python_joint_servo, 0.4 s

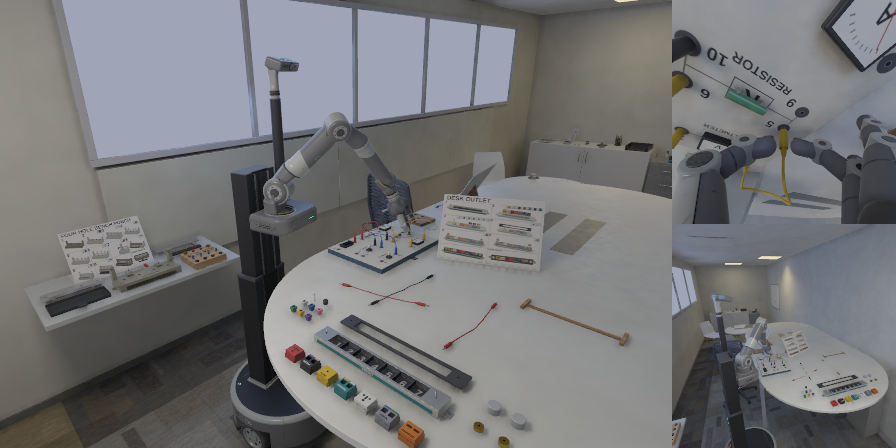R joints -21 40 32 109 -79 33 -15, 516 432 55, 37 19 -91, -38 93 4, 16, tips 0 -22 159, 30 102 173, 0 18 161, -30 102 173. Torso joints 973. Base. Camera 1250 -1362 798, -51 79 -35, 84 54 -2
arm.servo_j([-0.374, 0.696, 0.560, 1.899, -1.386, 0.570, -0.254])
arm.gripper.move(0.016)
arm.move_thumb(0.000, -0.022, 0.159)
arm.move_index(0.030, 0.102, 0.173)
arm.move_middle(0.000, 0.018, 0.161)
arm.move_ring(-0.030, 0.102, 0.173)
torso.move(0.973)
base.move(0.000, 0.000, 0.000)

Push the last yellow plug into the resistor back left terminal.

arm.servo_j([-0.214, 0.861, 0.769, 1.627, -1.027, 0.947, -0.922])
arm.gripper.move(0.018)
arm.move_thumb(0.000, -0.022, 0.158)
arm.move_index(0.030, 0.123, 0.158)
arm.move_middle(0.000, 0.020, 0.160)
arm.move_ring(-0.030, 0.124, 0.158)
base.move(0.000, 0.000, 0.001)
